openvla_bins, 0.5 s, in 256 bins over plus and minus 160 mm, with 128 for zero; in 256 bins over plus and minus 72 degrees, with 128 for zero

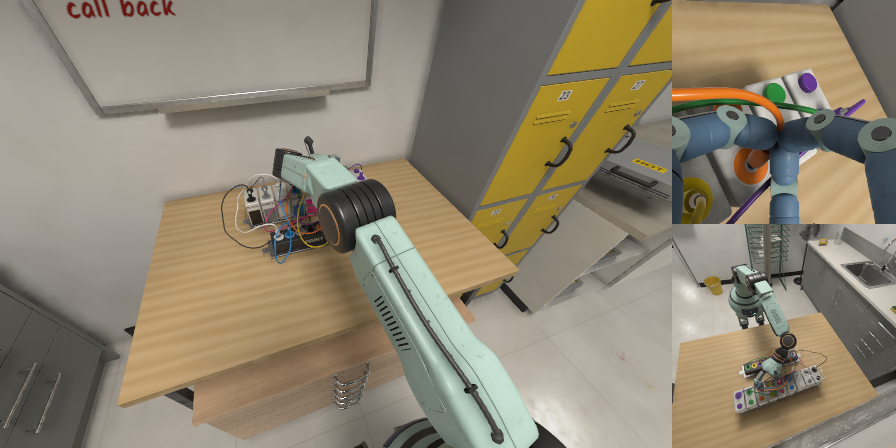R -2 -193 894, 52 -13 85, 84 25 -47, 2, tips 0 -13 134, 5 2 135, -6 4 134. Base. Camera 647, 0 -72 -70

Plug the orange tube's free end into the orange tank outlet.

130 137 134 127 125 131 0 128 128 128 128 128 128 127 128 128 128 128 128
